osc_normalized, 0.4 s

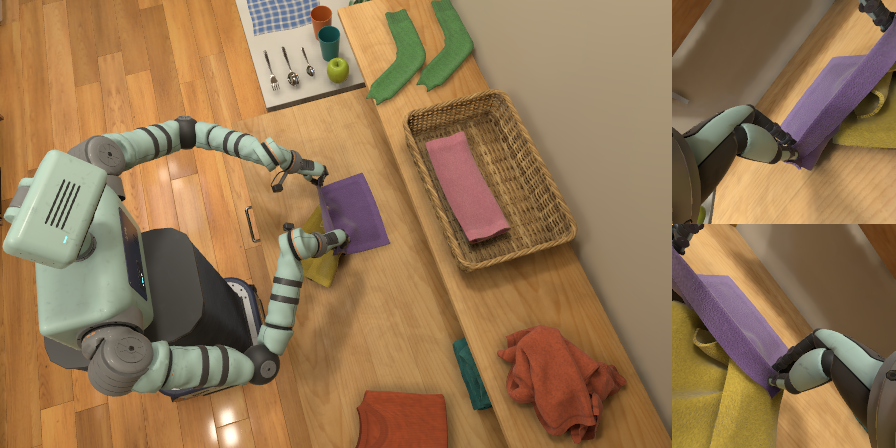R 566 -26 872, 11 1 -99, 98 14 11, 3, tips 13 28 105, 18 43 106, 4 43 106. L 568 179 872, 11 -2 -99, -98 18 -12, 0, tips 13 -31 106, 19 -44 106, 1 -42 105. Base. Camera 472 -469 2130, 8 37 -93, 96 -29 -4

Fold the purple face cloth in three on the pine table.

[0.129, 0.000, -0.043, -0.015, 0.095, 0.047, 1.00, 0.000, 0.000, 0.000, 0.000, 0.000, 0.000, 0.000, 0.000, 0.000, 0.115, 0.000, -0.048, 0.023, 0.093, -0.025, 1.00, 0.000, 0.000, 0.000, 0.000, 0.000, 0.000, 0.000, 0.000, 0.000, 0.000, 0.000, 0.000]
